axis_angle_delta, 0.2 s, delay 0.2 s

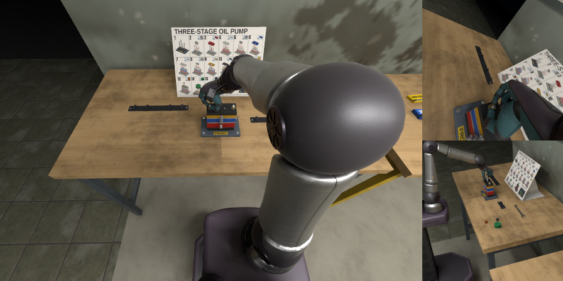R 505 168 118, 0 0 -100, 68 73 0, 4, tips 20 33 105, 19 60 107, 7 45 69, -10 42 62, -22 40 56. Camera 14 156 594, 57 1 -82, 2 -100 0

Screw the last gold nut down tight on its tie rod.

position: 0.0 0.0 0.0; rotation: 0.31 -0.94 -0.14 0.1; gripper: 0.3; thumb: -1.2 0.1 0.0; index: 1.0 -0.2 0.0; middle: 0.0 0.0 -0.1; ring: 0.0 0.0 -0.1; little: 0.0 0.0 0.0
